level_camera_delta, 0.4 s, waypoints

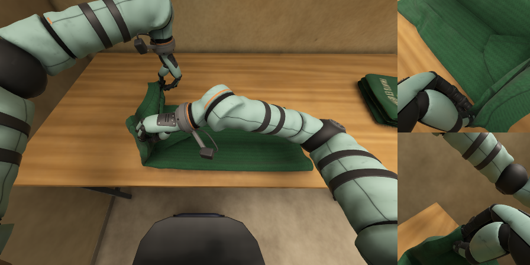R -128 302 165, -50 87 0, -87 -50 0, 0, tips 14 38 102, 17 49 105, 4 46 104. L -121 303 375, -59 81 0, -81 -59 0, 0, tips 12 -35 103, 15 -48 105, 3 -46 104. Base. Head 0 42. Camera 426, 0 85 53, 100 0 0

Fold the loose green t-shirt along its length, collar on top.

R513499500500500504501t502514494i500486495m501498498 L512499500500500504500t503484493i501514494m500505497 B500500500 E500500
